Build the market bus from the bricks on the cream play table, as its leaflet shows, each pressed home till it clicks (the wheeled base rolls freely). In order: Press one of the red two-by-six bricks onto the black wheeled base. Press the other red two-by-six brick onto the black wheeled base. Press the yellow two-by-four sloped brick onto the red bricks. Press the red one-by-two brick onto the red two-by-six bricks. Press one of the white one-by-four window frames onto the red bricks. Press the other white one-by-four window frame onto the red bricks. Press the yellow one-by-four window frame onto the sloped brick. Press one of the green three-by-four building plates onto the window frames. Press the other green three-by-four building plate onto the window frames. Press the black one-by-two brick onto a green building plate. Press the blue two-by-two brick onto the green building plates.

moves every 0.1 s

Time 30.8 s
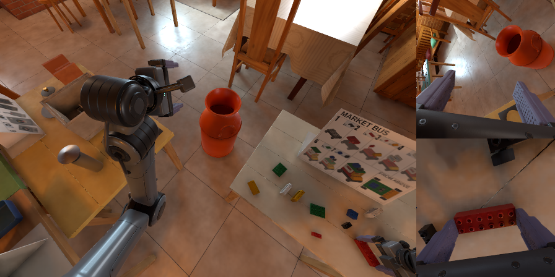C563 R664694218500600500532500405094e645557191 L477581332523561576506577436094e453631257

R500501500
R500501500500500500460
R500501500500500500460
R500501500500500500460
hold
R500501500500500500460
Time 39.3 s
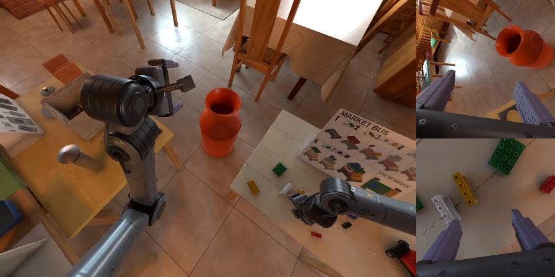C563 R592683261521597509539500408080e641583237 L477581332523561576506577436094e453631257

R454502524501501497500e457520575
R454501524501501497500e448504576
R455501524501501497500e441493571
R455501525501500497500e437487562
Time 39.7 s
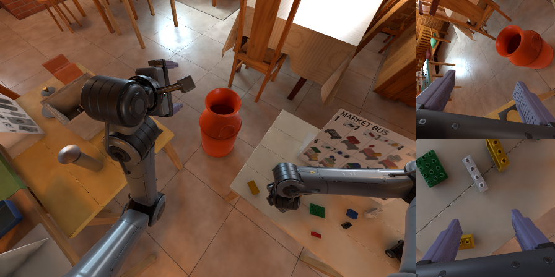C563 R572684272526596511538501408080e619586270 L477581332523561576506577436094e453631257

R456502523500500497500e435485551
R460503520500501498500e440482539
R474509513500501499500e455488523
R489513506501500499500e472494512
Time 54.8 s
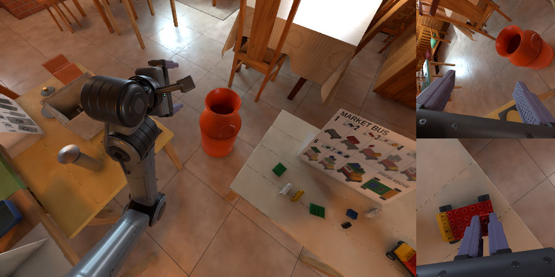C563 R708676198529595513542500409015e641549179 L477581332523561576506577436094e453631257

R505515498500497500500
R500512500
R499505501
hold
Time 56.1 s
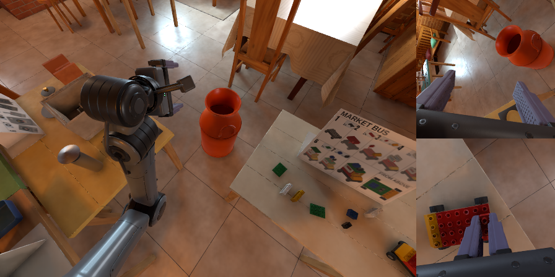C563 R709683197528595515548500412015e643556182 L477581332523561576506577436094e453631257

R501501500
R499502501
R497503500
R498503500
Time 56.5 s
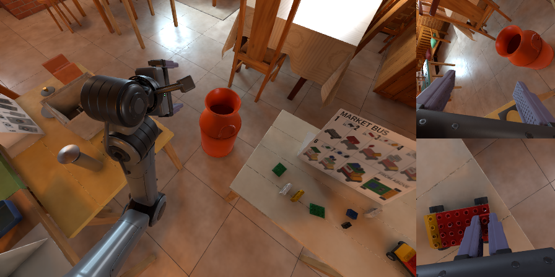C563 R710683197528595515548500412015e643556182 L477581332523561576506577436094e453631257

hold
R499503501
hold
hold
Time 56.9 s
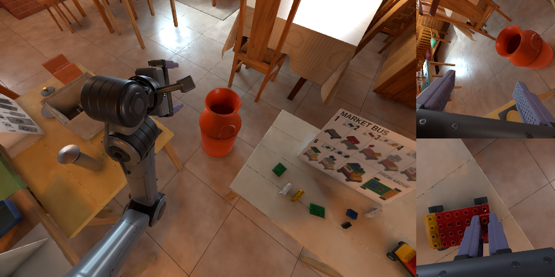C563 R710683197528595515548500412015e643556182 L477581332523561576506577436094e453631257

hold
R498502501
R498500501
R499497501
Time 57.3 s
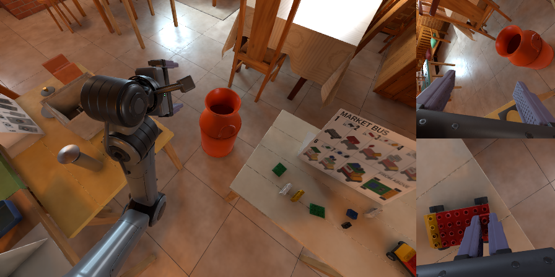C563 R709683197528595515548500412015e643556182 L477581332523561576506577436094e453631257

R500495500
hold
hold
hold
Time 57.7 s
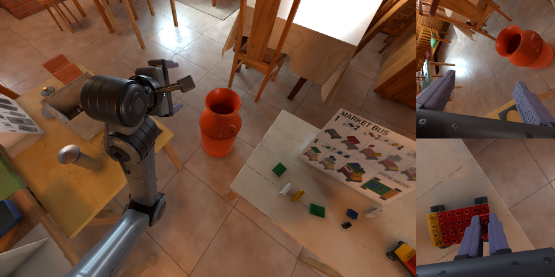C563 R710681197528595515548500412015e643555182 L477581332523561576506577436094e453631257

R500502500
hold
R500502500
R500503499
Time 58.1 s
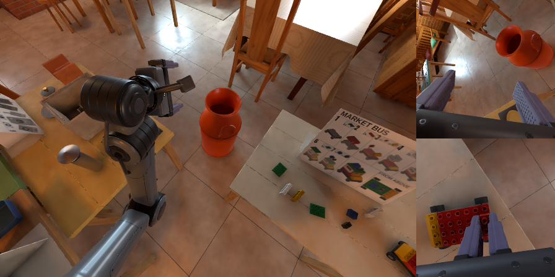C563 R710682197528595515548500412015e643556182 L477581332523561576506577436094e453631257

R499503499
R499502499
R500502500
R501502501
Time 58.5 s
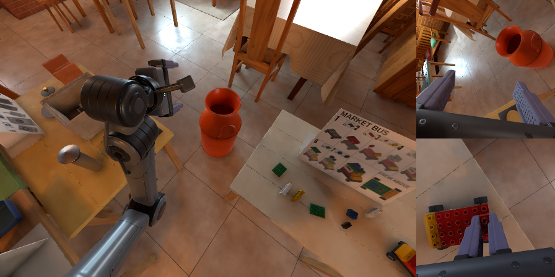C563 R710683197528595515548500412015e643556182 L477581332523561576506577436094e453631257

hold
R500502502500499500500
hold
R500502501
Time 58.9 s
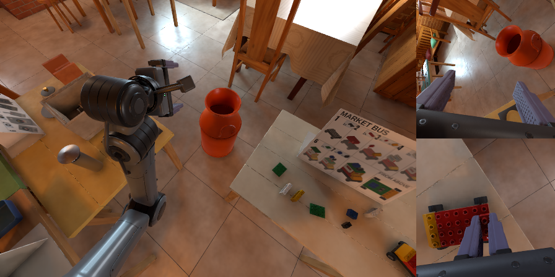C563 R710683197527595515548500413015e643556183 L477581332523561576506577436094e453631257

hold
hold
hold
R498504502
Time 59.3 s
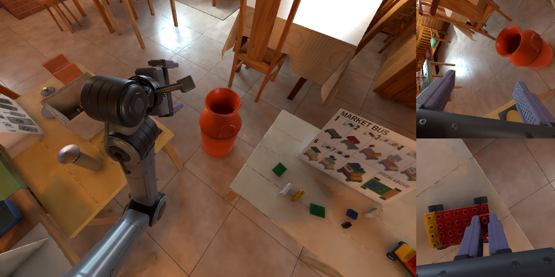C563 R710683197527595515549500413015e643556183 L477581332523561576506577436094e453631257

R497507502
hold
hold
hold
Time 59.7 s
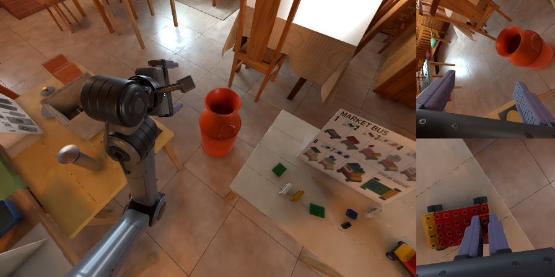C563 R709684197528595515549500413015e643557183 L477581332523561576506577436094e453631257

R499503501500500501511
R500501501
hold
hold
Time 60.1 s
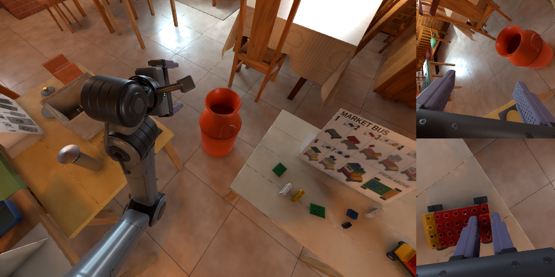C563 R709684197527595515548500413026e643557183 L477581332523561576506577436094e453631257

hold
hold
hold
hold
R500490500
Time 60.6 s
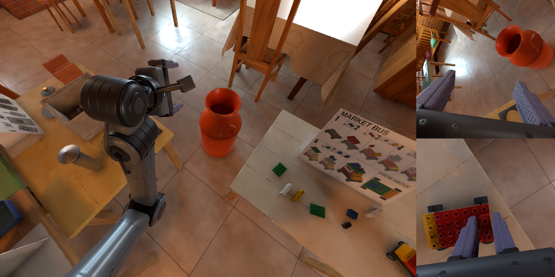C563 R709683197527595515549500413026e643557183 L477581332523561576506577436094e453631257

R499480500500499500540
R496481503500494500540
R490487508500489500540
R479494516500488500540
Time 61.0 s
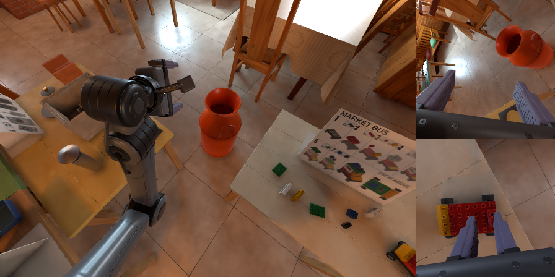C563 R706676199526595518558500418035e641550181 L477581332523561576506577436094e453631257

R468498524500488500540e496487497
R462500529500486500538
R460501529500484500500
R459502530500483500500
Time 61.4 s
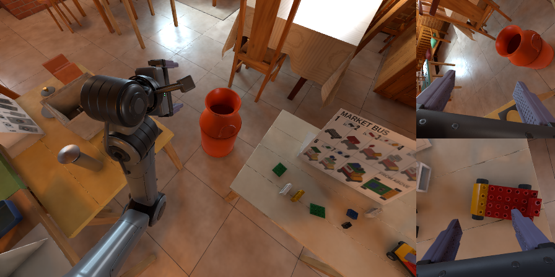C563 R689676212521595523575499434080e640544181 L477581332523561576506577436094e453631257

R459501530501482500500
R459501530501482501500e499495502
R459502530500483501500
R459501531500483500500
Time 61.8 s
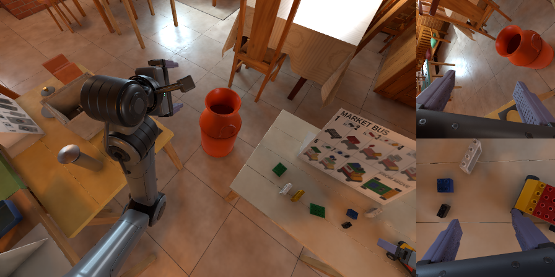C563 R670677226514595528590500456080e640541183 L477581332523561576506577436094e453631257

R459501530500483500500
R459501530500483501500
R459501530500483501500
R459501530501483500500e504506507
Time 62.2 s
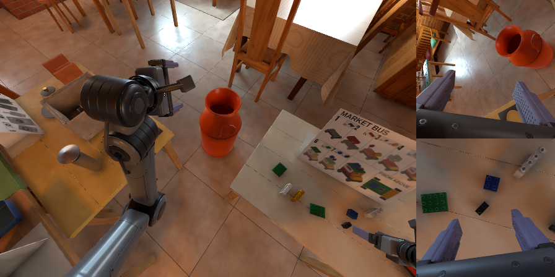C563 R652677239506595531598500482080e641541188 L477581332523561576506577436094e453631257

R459502529501482500500e505508508
R459501530500482500500e505509511
R458501529500483500500e506510513
R459501529500483501500e507512514
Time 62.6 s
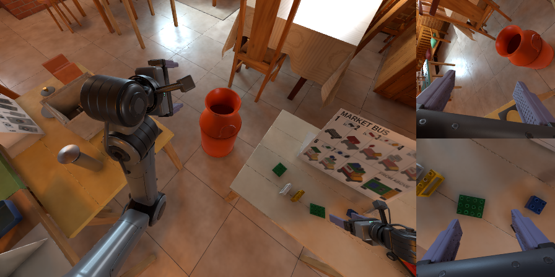C563 R633678252497595532600500509080e643545192 L477581332523561576506577436094e453631257

R459501529500483501500e507515515
R459502529500483500500e507518516
R459501529500483500500
R459501530500483500500
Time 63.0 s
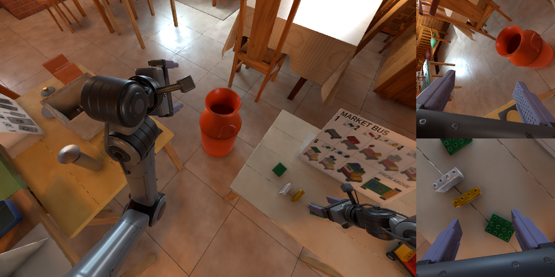C563 R615678265489595530594500535080e646553200 L477581332523561576506577436094e453631257

R459501529500483500500
R459501529500484500500
R460501528500485501500
R466503524500486500500
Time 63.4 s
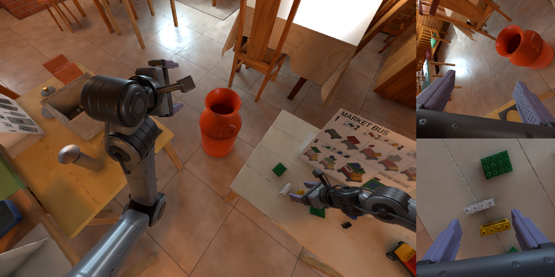C563 R597679277481595526582500557080e648565212 L477581332523561576506577436094e453631257

R474505518500487500500
R485509510500490500500
R495513503500494500500
R499510500500497500500
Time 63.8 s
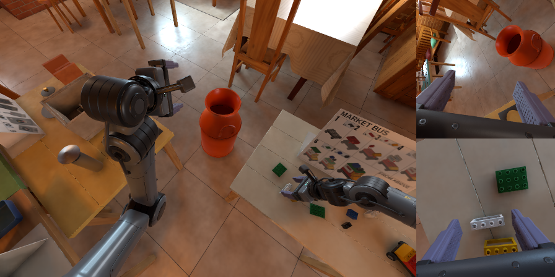C563 R591683281479595524574500567080e647573219 L477581332523561576506577436094e453631257

R500504500
R500501500
hold
hold
R501512499
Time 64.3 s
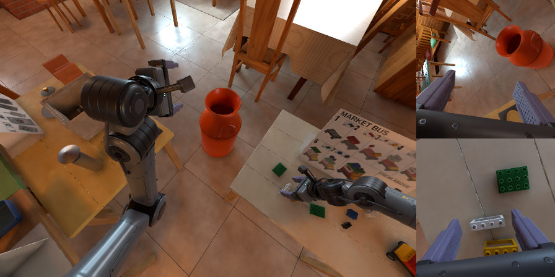C563 R591684281478595524574500568080e647573220 L477581332523561576506577436094e453631257

R501522498
R500521498
R500514500500501500460
R500508500500500500460
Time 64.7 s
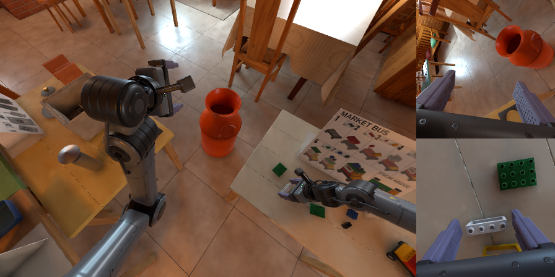C563 R591692281478595524574500567080e646577222 L477581332523561576506577436094e453631257

R500504500500500500460
R501502500500500500460
R500500500500500500460
R500500500500500500490
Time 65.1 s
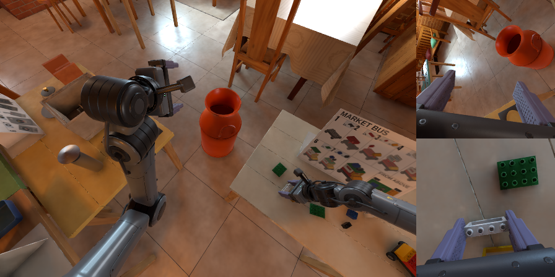C563 R591693281478595524574500567063e646578223 L477581332523561576506577436094e453631257

R500500500500500500490
R500500500500500500490
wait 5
R500489500500503500500
R501476500500507500500
R505468499500511500500
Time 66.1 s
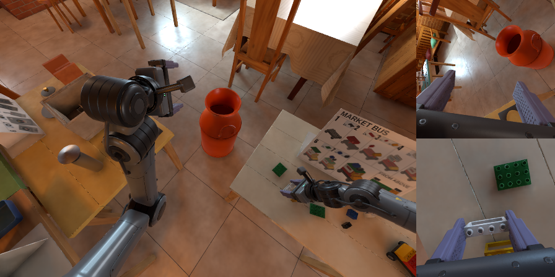C563 R592686281480595525579500562063e647575221 L477581332523561576506577436094e453631257

R510466496500514500500
R520472488500516500500
R531482481500517500500
R539490476500516500500e499470466
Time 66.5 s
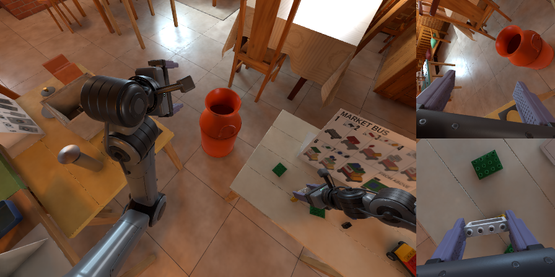C563 R603675274487595529592500540063e648562210 L477581332523561576506577436094e453631257

R543495475500516500500e497472467
R543497474500516501500
R544497473500516500500
R544497473500517500500
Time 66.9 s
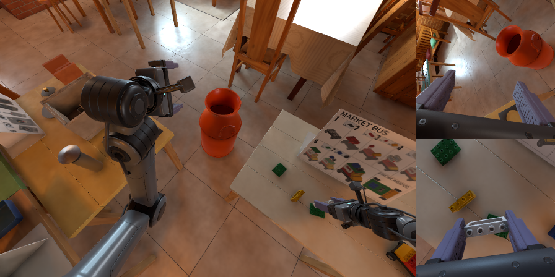C563 R622674263495595532599500516063e645551198 L477581332523561576506577436094e453631257

R543497473500517500500
R544497473500516500500
R544497473500516499500
R544497473500516499500e492489484
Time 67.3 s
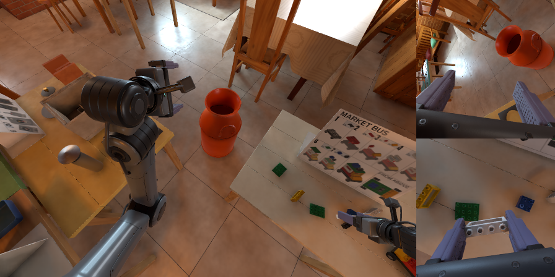C563 R642672251503595532600500490063e642542190 L477581332523561576506577436094e453631257

R544497473500516500500e492492483
R544496473500516500500
R543496473500517500500
R543497472500517500500
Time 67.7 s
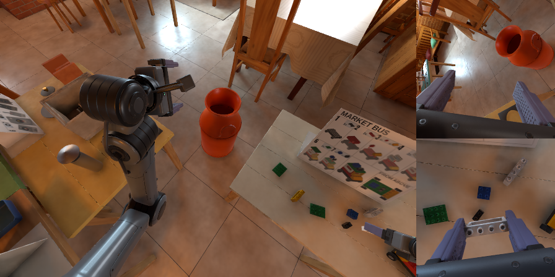C563 R662670239511595530594501465063e639538184 L477580332523561576506577436094e453630257

R544497473500516500500
R544497473500516500500
R543497473499516499500e499503493
R543497472499516499500
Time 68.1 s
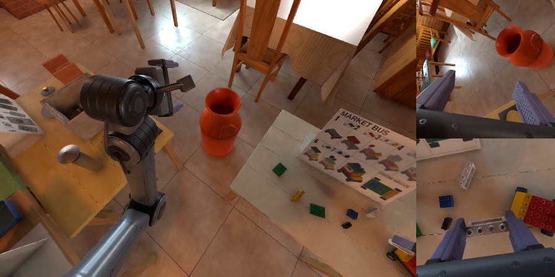C563 R681669226518595526582500443063e638539181 L477581332523561576506577436094e453631257

R543497472500517500500
R543497472500517500500
R543496472500516499500
R542497473500514499500
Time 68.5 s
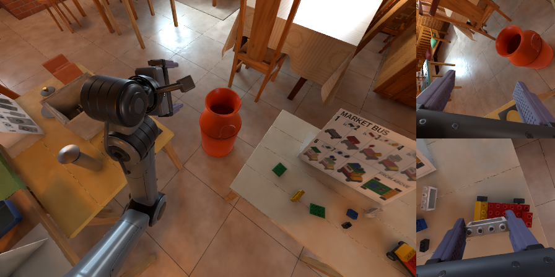C563 R701668214524595521565500424063e639542181 L477581332523561576506577436094e453631257

R539498474500513500500e505514501
R531501480500513500500e505515501
R521506487499512500500e505514503
R510512494499508500500
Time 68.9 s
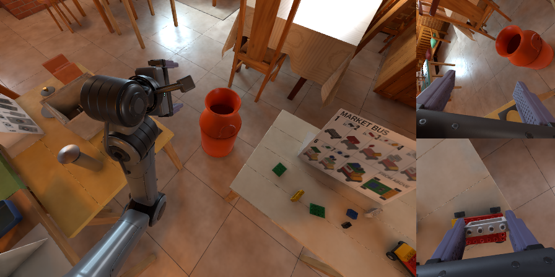C563 R713669206527595516550500414063e641548181 L477581332523561576506577436094e453631257

R502515498500504499500
R500511500
R500505500
hold
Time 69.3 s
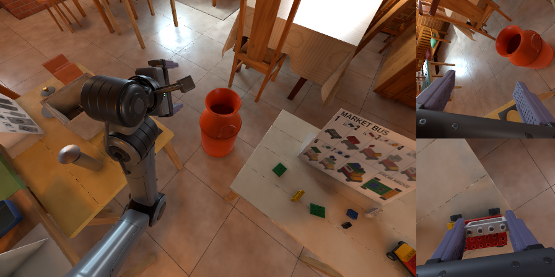C563 R713673206528595516548500412063e642552183 L477581332523561576506577436094e453631257

hold
hold
R500504500
R500509500
R499510500
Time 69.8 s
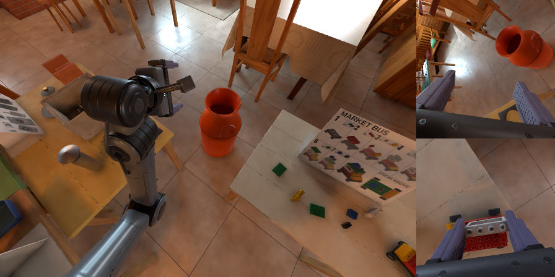C563 R713675206528595516548500412063e643553183 L477581332523561576506577436094e453631257

R499509499
R499508499
R499506500
R499504499
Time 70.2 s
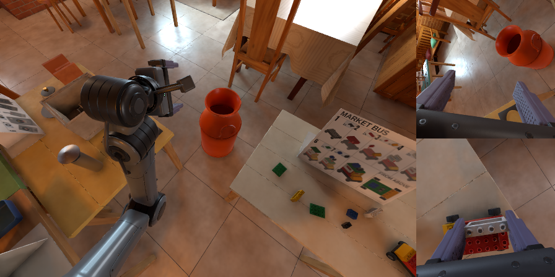C563 R713679206528595516548500412063e643555184 L477581332523561576506577436094e453631257

R499502499
R500502500
R501502501
R499504501500500501500
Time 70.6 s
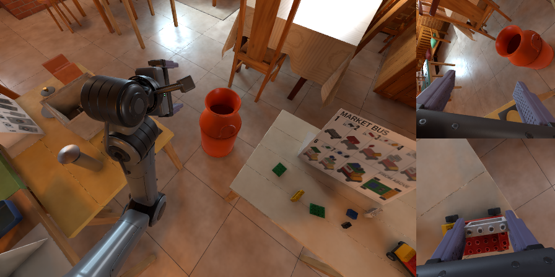C563 R713680205528595516548500412063e643556185 L477581332523561576506577436094e453631257

R497507501
R496509501
R495509501
hold
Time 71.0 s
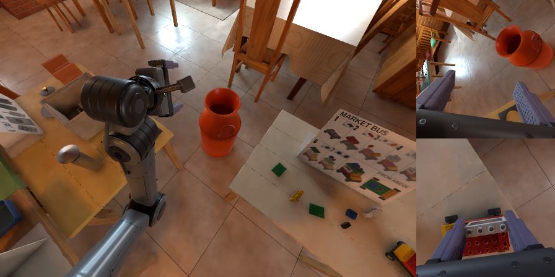C563 R712680205528595516548500412063e643556185 L477581332523561576506577436094e453631257

hold
R495509501
hold
R495508501
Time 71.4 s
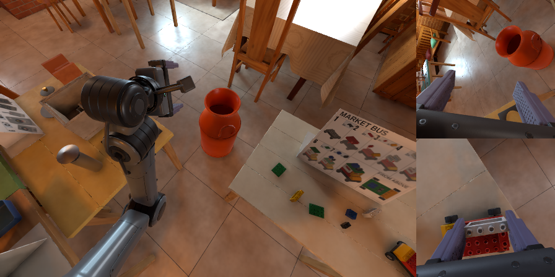C563 R712680205528595516548500412063e643556185 L477581332523561576506577436094e453631257

R497505500
R500501500500500501511
hold
R500500500
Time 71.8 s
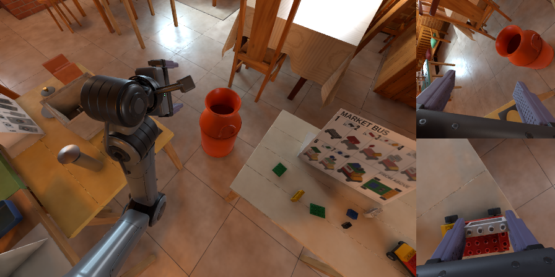C563 R713680206528595516548500412064e644556185 L477581332523561576506577436094e453631257

hold
hold
hold
R500490499
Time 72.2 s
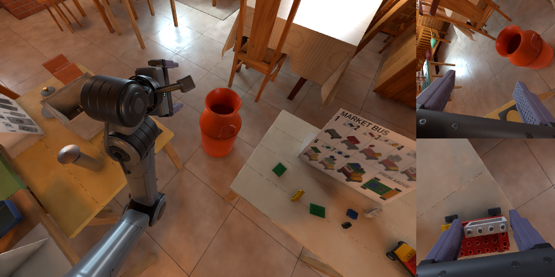C563 R713680206527595516548501412074e644556185 L477581332523561576506577436094e453631257

R499480502500500500460
R495479512500501499460
R488484525500502499460
R482493535500502500500e498492500
